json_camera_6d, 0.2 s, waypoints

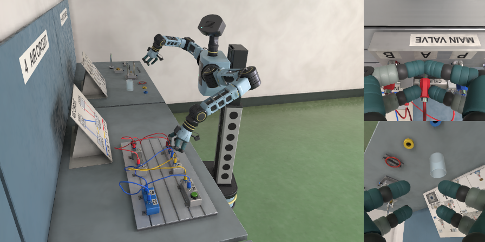R -259 -431 2034, -47 65 60, -49 37 -79, 29, tips 19 -23 109, 19 23 109, -19 23 109, -19 -23 109. L -50 140 1277, -56 79 23, 28 45 -85, 0, tips 19 5 107, 19 -5 107, -19 -11 108, -19 12 108. Base. Camera 1586, 4 -89 -45
{"right": {"position": [-0.259, -0.431, 2.034], "rotation": [0.733, 0.665, -0.146, -0.494, 0.372, -0.786], "gripper": 0.029, "thumb": [0.019, -0.023, 0.109], "index": [0.019, 0.023, 0.109], "middle": [-0.019, 0.023, 0.109], "ring": [-0.019, -0.023, 0.109]}, "left": {"position": [-0.050, 0.140, 1.277], "rotation": [0.779, 0.412, 0.473, 0.279, 0.447, -0.850], "gripper": 0.000, "thumb": [0.019, 0.005, 0.107], "index": [0.019, -0.005, 0.107], "middle": [-0.019, -0.011, 0.108], "ring": [-0.019, 0.012, 0.108]}, "base": [0.000, 0.000, 0.000]}

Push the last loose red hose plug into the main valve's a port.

{"right": {"position": [-0.259, -0.431, 2.034], "rotation": [0.733, 0.665, -0.146, -0.494, 0.372, -0.786], "gripper": 0.029, "thumb": [0.019, -0.023, 0.109], "index": [0.019, 0.023, 0.109], "middle": [-0.019, 0.023, 0.109], "ring": [-0.019, -0.023, 0.109]}, "left": {"position": [-0.053, 0.158, 1.287], "rotation": [0.782, 0.404, 0.475, 0.289, 0.441, -0.850], "gripper": 0.000, "thumb": [0.019, -0.003, 0.101], "index": [0.019, 0.008, 0.095], "middle": [-0.019, 0.005, 0.095], "ring": [-0.019, -0.004, 0.095]}, "base": [0.000, -0.001, 0.000]}
